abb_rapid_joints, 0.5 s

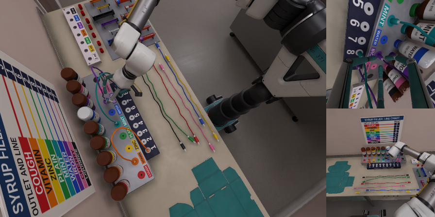R joints 92 58 -96 95 -121 63 -122, 689 -323 110, 57 -13 -81, 79 -17 58, 30, tips 0 -22 200, 18 11 199, -19 11 200. Torso joints 391. Base. Camera 624 -16 784, -18 -20 -96, -88 48 7
MoveAbsJ [91.5,58.2,-96.1,95.3,-120.7,62.7,-121.7], vmax, fine, tool0;
g_MoveTo 30.4;
Set_thumb [0.0,-21.7,199.9];
Set_index [18.5,11.1,199.4];
Set_middle [-18.8,10.8,199.8];
Set_torso [391.4];
Set_base [0.0,0.0,0.0];

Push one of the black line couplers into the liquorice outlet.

MoveAbsJ [95.8,63.8,-93.2,110.2,-119.7,80.7,-96.5], vmax, fine, tool0;
g_MoveTo 32.0;
Set_thumb [0.0,-22.6,199.8];
Set_index [19.1,11.7,199.3];
Set_middle [-19.8,11.3,199.8];
Set_torso [392.8];
